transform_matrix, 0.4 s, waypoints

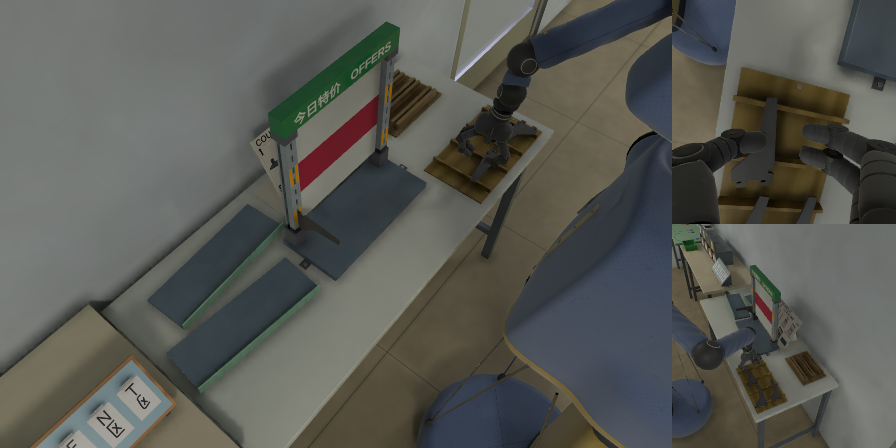R 542 -442 77, 12 12 -99, 98 17 14, 38, tips 0 -31 159, 15 30 160, -15 30 160. Base. Camera 88 741 1399, 38 -43 -81, -76 -65 -1
matrix: -0.189 0.975 0.116 0.542 0.977 0.175 0.121 -0.442 0.097 0.136 -0.986 0.077; gripper: 0.038; thumb: 0.000 -0.031 0.159; index: 0.015 0.030 0.160; middle: -0.015 0.030 0.160
base: 0.000 0.000 0.000

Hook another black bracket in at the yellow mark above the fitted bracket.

matrix: -0.114 0.993 0.039 0.526 0.994 0.114 0.002 -0.471 -0.002 0.039 -0.999 0.065
